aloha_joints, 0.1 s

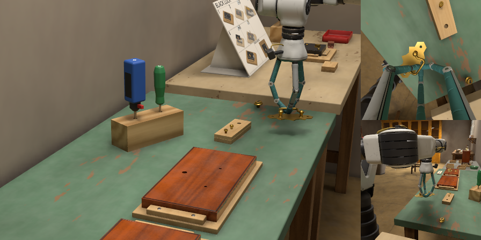R joints 99 10 -91 102 -87 89 -32, 390 115 898, 0 0 -100, 55 -84 0, 0, tips 0 -7 198, 4 1 198, -4 2 199. Torso joints 283. Base. Camera -27 1679 1428, 41 -85 -33, -90 -43 1
[1.722, 0.176, -1.582, 1.777, -1.515, 1.560, -0.551, 0.00, 0.000, -0.007, 0.198, 0.004, 0.001, 0.198, -0.004, 0.002, 0.199, 0.283, 0.000, 0.000, 0.000]

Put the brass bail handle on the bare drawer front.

[1.741, 0.165, -1.591, 1.768, -1.497, 1.548, -0.089, 0.16, 0.000, 0.013, 0.190, -0.021, -0.013, 0.185, 0.022, -0.013, 0.185, 0.283, 0.000, 0.000, 0.000]
